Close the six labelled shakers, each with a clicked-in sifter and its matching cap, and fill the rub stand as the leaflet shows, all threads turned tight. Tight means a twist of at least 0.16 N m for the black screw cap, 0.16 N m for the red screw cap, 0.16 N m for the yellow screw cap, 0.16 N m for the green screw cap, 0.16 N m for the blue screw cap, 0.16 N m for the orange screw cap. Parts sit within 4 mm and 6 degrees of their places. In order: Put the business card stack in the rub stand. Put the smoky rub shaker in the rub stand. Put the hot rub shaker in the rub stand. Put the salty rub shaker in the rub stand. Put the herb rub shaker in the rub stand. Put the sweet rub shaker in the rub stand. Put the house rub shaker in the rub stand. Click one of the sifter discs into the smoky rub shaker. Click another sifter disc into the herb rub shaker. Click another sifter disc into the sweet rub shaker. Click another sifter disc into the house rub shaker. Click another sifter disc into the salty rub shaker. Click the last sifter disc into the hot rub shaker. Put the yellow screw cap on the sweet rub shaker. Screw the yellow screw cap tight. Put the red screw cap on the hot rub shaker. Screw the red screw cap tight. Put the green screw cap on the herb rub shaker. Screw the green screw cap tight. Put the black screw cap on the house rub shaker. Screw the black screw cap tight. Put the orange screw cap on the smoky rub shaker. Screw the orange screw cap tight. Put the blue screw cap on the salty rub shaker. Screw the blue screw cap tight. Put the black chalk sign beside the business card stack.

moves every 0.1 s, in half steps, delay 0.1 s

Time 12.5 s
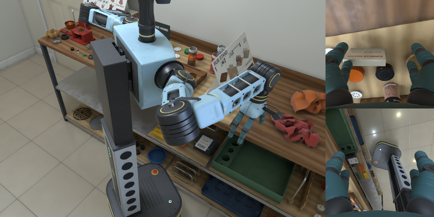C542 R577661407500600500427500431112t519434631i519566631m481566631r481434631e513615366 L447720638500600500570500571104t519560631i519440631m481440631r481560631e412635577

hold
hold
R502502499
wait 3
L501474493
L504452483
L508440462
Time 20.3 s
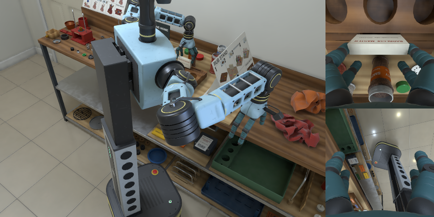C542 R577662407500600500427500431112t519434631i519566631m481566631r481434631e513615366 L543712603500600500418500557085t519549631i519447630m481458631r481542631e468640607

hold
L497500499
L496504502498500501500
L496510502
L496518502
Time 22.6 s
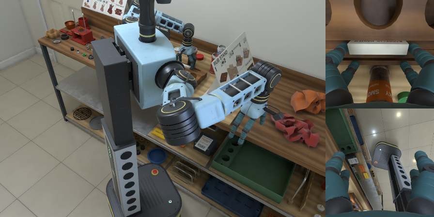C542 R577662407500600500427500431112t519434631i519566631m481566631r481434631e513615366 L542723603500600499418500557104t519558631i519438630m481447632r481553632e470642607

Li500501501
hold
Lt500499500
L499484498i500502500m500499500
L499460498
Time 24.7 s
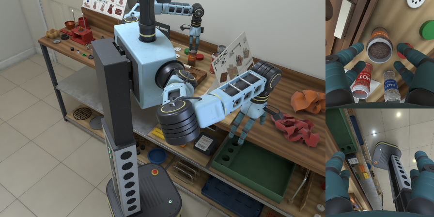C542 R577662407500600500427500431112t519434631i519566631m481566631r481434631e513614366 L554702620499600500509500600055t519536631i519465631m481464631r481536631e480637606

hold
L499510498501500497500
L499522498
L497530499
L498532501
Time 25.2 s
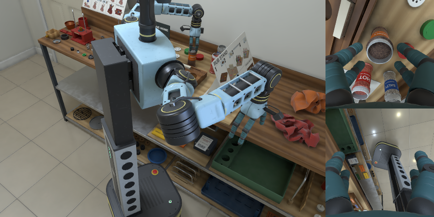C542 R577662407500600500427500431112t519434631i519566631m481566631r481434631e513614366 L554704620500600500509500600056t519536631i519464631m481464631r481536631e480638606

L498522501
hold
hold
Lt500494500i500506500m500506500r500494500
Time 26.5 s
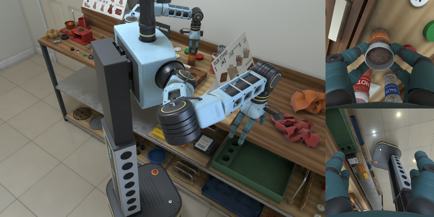C542 R577662408500600500427500431112t519434631i519566631m481566631r481434631e513614366 L554706620500600500509500600033t519524631i519474631m481475631r481524631e479638606

L485398459500514500500t500489497i500518495m500517495r500485496
L479400433500516500500t499488497i500519494m500518495r500483495
L474412411500518500500t499487496i500520493m500519494r500482494
L468434392500518500500t499486496i500521493m500520493r500481494
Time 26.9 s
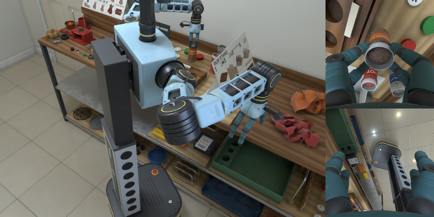C542 R577662407500600500427500431112t519434631i519566631m481566631r481434631e513614366 L552691613501600500516499599032t519524631i519475631m481476631r481523631e475634606

L466454380500518500500t500485495i500522492m500522492r500480493
L462472371499518503500i500523492m500523492r500479492e478488500
L459486365499518503500t499484495i500525491m500524491r500477492e489492500
L459496363499518503500t499483494i500526490m500525490r500476490e496490500
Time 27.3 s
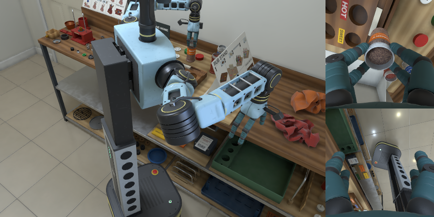C542 R577662407500600500427500431112t519434631i519566631m481566631r481434631e513615366 L548684595501600501526498597031t520523631i519475631m481476631r481523631e471633607

L460502363498518501500i500527489m500526490r500475490
L460508363496518502500t499482494i500528489m500527489r500474490
L461514365496518502500t499481494i500529488m500529488r500473489
L462524371498518501500t499480493i500530487m500530487r500472488
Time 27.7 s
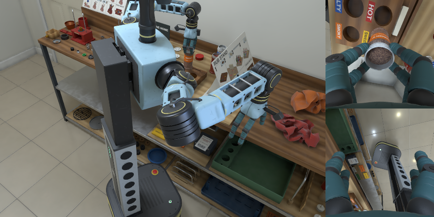C542 R577662407500600500427500431112t519434631i519566631m481566631r481434631e513615366 L541685571501600501536498593031t519523631i519476631m481476631r481523631e473632606

L464532381498518501500i500532486m500531486r500471487
L471540410498516501500t499479492i500533485m500532485r500470486
L480544441498512501500i500534484m500533484r500468485
L488534470t499478491i500535483m500534484r500467484
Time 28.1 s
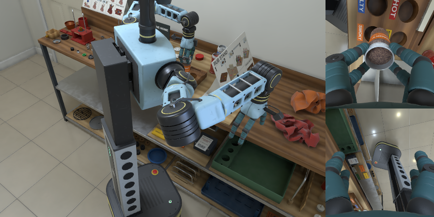C542 R577662407500600500427500431112t519434631i519566631m481566631r481434631e513615366 L537690557501600501543498590031t519523631i519476631m481476631r481523631e479633606

L493520488498504501500t499477491i500536483m500535483
Lt499476490i500537481m500536482r500465482
Lt499475490m501537481r501464482
Lt499475489i501539479m501538480r501463480
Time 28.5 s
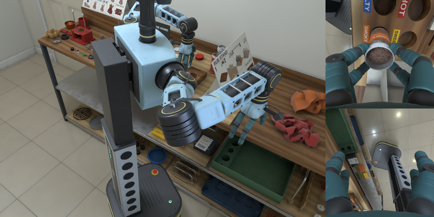C542 R577662407500600500427500431112t519434631i519566631m481566631r481434631e513615366 L536693554501600501546499589030t519522630i519476631m481477631r481523631e480634606

Lt499474489m501539479r501462480
L498500501t499473488i501540477m501540478r501461478
L498512501i501541477m501541477
L498526501t499472487i501542476m501542476r501459476
L498542501t499471487i501543475m501542475r501458475
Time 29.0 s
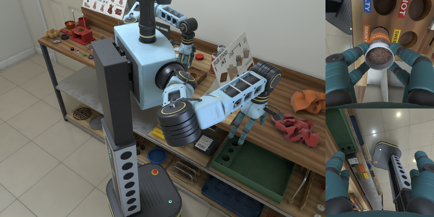C542 R577662407500600500427500431112t519434631i519566631m481566631r481434631e513615366 L536695554500600500546499589030t520522630i519476631m481477631r481523631e480635606

L500552500t499471486i501543474m501543474
L500552500
L497544499
L497528499
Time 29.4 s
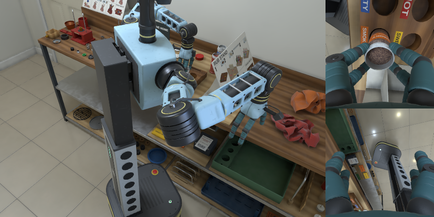C542 R577662407500600500427500431112t519434631i519566631m481566631r481434631e513615366 L537702554500600500546499589030t520522630i519476631m481477631r481523631e481638606

L496514500
hold
hold
hold
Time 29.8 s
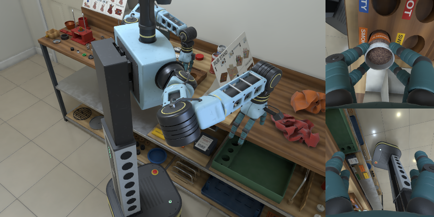C542 R577662407500600500427500431112t519434631i519566631m481566631r481434631e513615366 L537705554501600500546499589030t520522630i519476631m481477631r481523631e481638606

Lt499478491i501535483m501534483r501466483
Lt500492498i500513496m500513496r500488496
Lt500501500i500499500m500499500r500501500
Lt500503500i500497500m500497500r500503500
Lt500505500i500495500m500495500r500505500
Lt499505500i500495500m500495500r500506500
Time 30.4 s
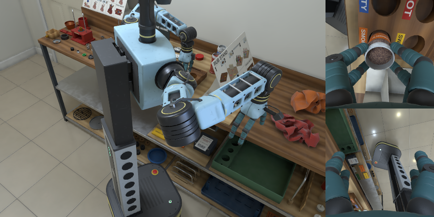C542 R577662407500600500427500431112t519434631i519566631m481566631r481434631e513615366 L537705554500600500546499589038t520527631i519472631m481473631r481527631e481638606

Lt499506500i500495500m500495500r500506500
Lt499503500i500498500m500497500r500503500
L497496499t499506500i500495500m500494500r500506500
L498472501t499506500i500495500m500494500r500506500
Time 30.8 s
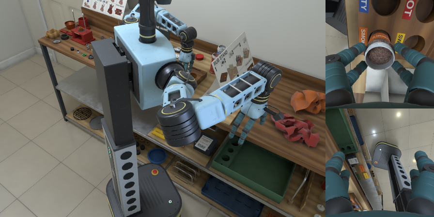C542 R577662407500600500427500431112t519434631i519566631m481566631r481434631e513615366 L537705554500600500546499589046t519531631i519469631m481469631r481531631e481638606

L502446504500502500500
L517426519500512500500e499470498
L536418535500522500500e502466499
L560426557500532500500e510470498
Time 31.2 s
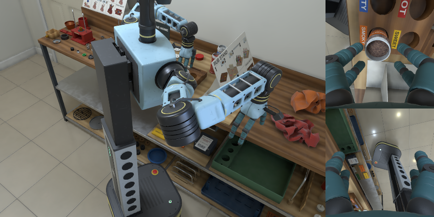C542 R577662407500600500427500431112t519434631i519566631m481566631r481434631e513615366 L539696557501600500550499587055t518536631i519465631m481464631r481536631e480635606

L578440574500536500500e520478496
Re502504499 L590456586500538500500e531484491
L596466590500538500500
L599472593502540499500
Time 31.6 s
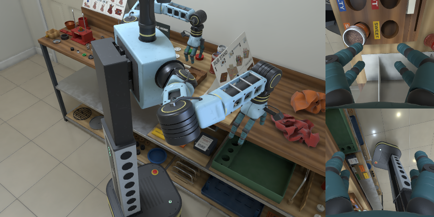C542 R577662407500600500427500431112t519434631i519566631m481566631r481434631e513615366 L554687571500600499568501573056t518536631i519464631m481464631r481536631e485632605

L599476593501540497500
L600478595501540497500
L600480595501538497500
L601486597501538497500
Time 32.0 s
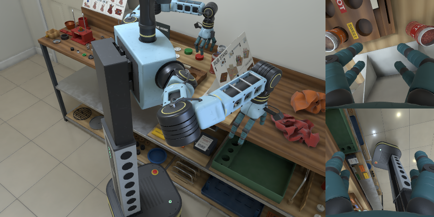C542 R577662407500600500427500431112t519434631i519566631m481566631r481434631e513615366 L570683585499600499582501557056t518536631i519464631m481464631r481536631e494631602

L598494596504538498500
L593514589504538498500
L582538579503540497500
L561568559503540497500
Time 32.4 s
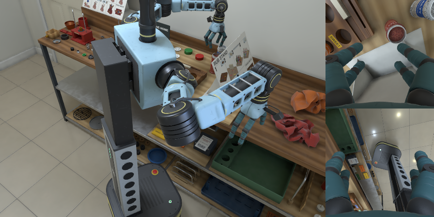C542 R577662407500600500427500431112t519434631i519566631m481566631r481434631e513615366 L583684598499600498591502541056t518536631i519464631m481464631r481536631e507632595

L538588540503538497500
L520592522503530497500
L506582510503520497500
L500556504
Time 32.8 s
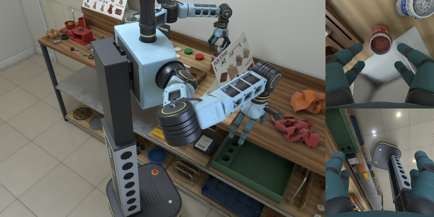C542 R577662407500600500427500431112t519434631i519566631m481566631r481434631e513615366 L589698602499600499597501524056t518536631i519464631m481464631r481536631e513638590

hold
L498512501502502499500
hold
hold
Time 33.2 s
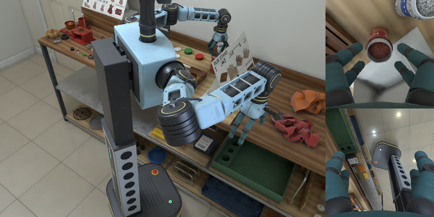C542 R577662407500600500427500431112t519434631i519566631m481566631r481434631e513615366 L589702603500600500598500522056t518536631i519464631m481464631r481536631e513640590

hold
L496510500
L493522499
L493530499502500499500
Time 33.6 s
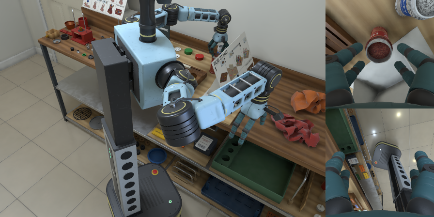C542 R577662407500600500427500431112t519434631i519566631m481566631r481434631e513615366 L589703603500600500598500522056t518536631i519464631m481464631r481536631e513640590

L496532500
hold
hold
hold
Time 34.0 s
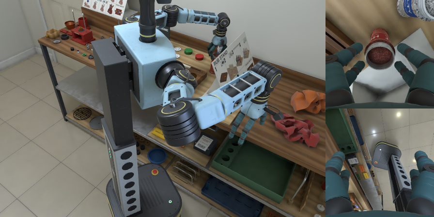C542 R577662407500600500427500431112t519434631i519566631m481566631r481434631e513615366 L589707603500600501598500522056t518536631i519464631m481464631r481536631e513642590

Lt500494500i500506500m500506500r500494500
Lt500488500i500512500m500512500r500488500
Lt500488500i500512500m500512500r500488500
Lt500489500i500512500m500512500r500488500
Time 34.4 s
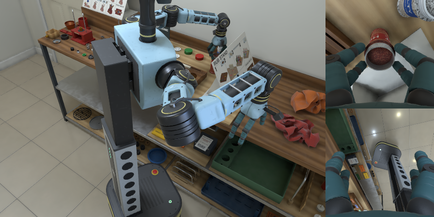C542 R577662407500600500427500431112t519434631i519566631m481566631r481434631e513615366 L589707603500600501598500522036t518526631i519474631m481473631r481527631e513642590

L497500499t500496499i500508498m500508498r500492498
Lt500496499i500508498m500508498r500492498
L496498500t500492498i500513497m500512497r500488497
L488478498t500491498i500513497m500513497r500487497
L479454496t500490497i500514496m500514496r500486496
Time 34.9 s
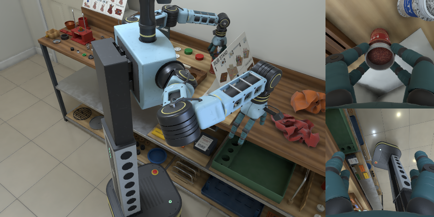C542 R577662407500600500427500431112t519434631i519566631m481566631r481434631e513615366 L588707603500600501598500522033t518525631i519476631m481476631r481525631e513642591

L452434488t500490498i500515496m500515496r500485496
Re502500499 L424424479t500489497i500517495m500516495r500484495e423458554
L398428473t500489497i500518494m500518495r500483495
L383434468t500488496i500520493m500519494r500482494
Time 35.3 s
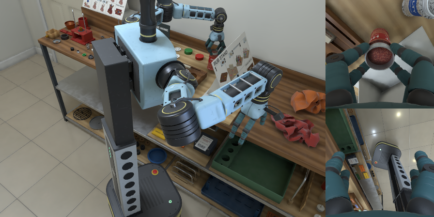C542 R577662407500600500427500431112t519434631i519566631m481566631r481434631e513615366 L580696600501600501598499522032t519524631i519476631m481476631r481524631e502636598

L376446467t500487496m500520493r500480493
L373452464t500486496i500522492m500521493r500479493
L371458465i500523492m500522492r500478492
L368464464t499485495i500524490m500523491r500477491
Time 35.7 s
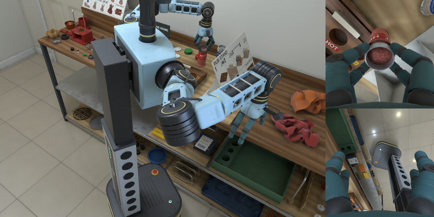C542 R577662407500600500427500431112t519434631i519566631m481566631r481434631e513615366 L560688595501600502598498522031t519523630i519476631m481476631r481524631e484633605

L367472462t499484495i500526490m500525490r500476491
L368484464t499483494i500527489m500526489r500474490
L380502467
L400522472t499482494i500529488m500528488r500472489
